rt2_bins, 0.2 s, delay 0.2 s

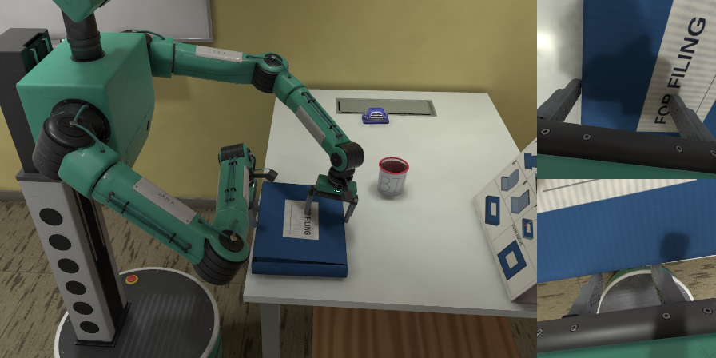R 434 19 55, 22 0 -98, 1 -100 0, 60. L 645 49 48, -21 0 -98, -98 -1 21, 110. Base. Camera 590 -1124 1030, -8 80 -59, 100 8 -2

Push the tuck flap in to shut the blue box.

0 128 128 128 129 126 127 116 128 128 128 128 128 128 1 128 128 128
